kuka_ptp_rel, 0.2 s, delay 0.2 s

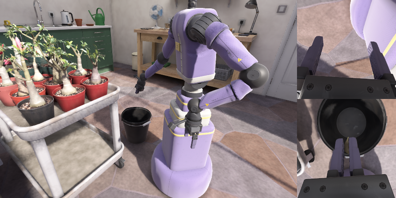R joints 16 29 -4 33 12 -25 52, 277 -440 501, 25 -40 -88, -84 -54 0, 8. L joints -39 48 -13 113 23 -55 32, 100 255 569, 0 0 -100, 0 -100 0, 68. Torso joints 247. Camera 381 780 1061, -14 -88 -45, -99 15 2

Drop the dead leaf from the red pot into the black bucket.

R: PTP_REL {A1 -0.56, A2 0.02, A3 0.82, A4 1.68, A5 -0.17, A6 -0.50, A7 0.06}
R: GRIP(7.8)
L: PTP_REL {A1 0.09, A2 -0.22, A3 0.24, A4 0.10, A5 -0.40, A6 0.36, A7 -0.01}
SET_torso({t1 -17.6})
